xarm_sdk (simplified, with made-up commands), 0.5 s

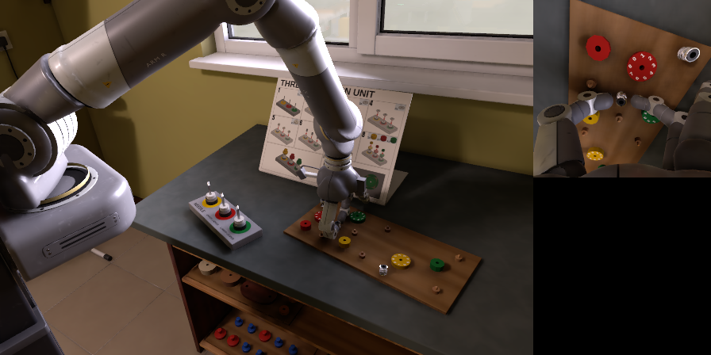R 590 -177 776, 0 0 -100, 95 30 0, 26, tips 0 -26 158, 30 123 158, 0 23 160, -30 124 157. Camera -31 -678 1406, 54 66 -51, 74 -67 -9
arm.set_servo_cartesian([589.7, -176.7, 776.1, -179.8, 0.2, 107.6])
arm.set_gripper_position(146)
arm.move_thumb(0.0, -26.1, 158.1)
arm.move_index(30.3, 123.4, 158.2)
arm.move_middle(0.0, 23.4, 160.0)
arm.move_ring(-30.3, 124.4, 157.2)

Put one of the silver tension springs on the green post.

arm.set_servo_cartesian([589.3, -176.5, 775.5, -179.8, 0.2, 107.6])
arm.set_gripper_position(86)
arm.move_thumb(0.0, -21.1, 158.1)
arm.move_index(30.3, 124.3, 157.8)
arm.move_middle(0.0, 18.4, 160.0)
arm.move_ring(-30.3, 124.3, 157.3)
